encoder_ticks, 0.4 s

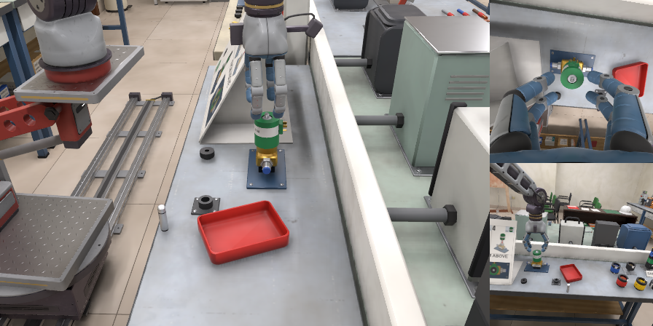R joints 33 35 91 0 54 44, 801 -328 137, 0 0 -100, 23 -97 0, 49, tips 18 -33 147, 18 32 147, -18 32 146, -18 -32 146. Torso joints 370. Base. Camera 866 -1019 463, -12 83 -54, 99 13 -2
2423,2441,3089,2048,2659,2548,49,18,-33,147,18,32,147,-18,32,146,-18,-32,146,370,0,0,2048

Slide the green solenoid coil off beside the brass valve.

2422,2472,3101,2048,2613,2645,48,18,-32,147,18,32,147,-18,31,146,-18,-31,146,370,0,0,2048
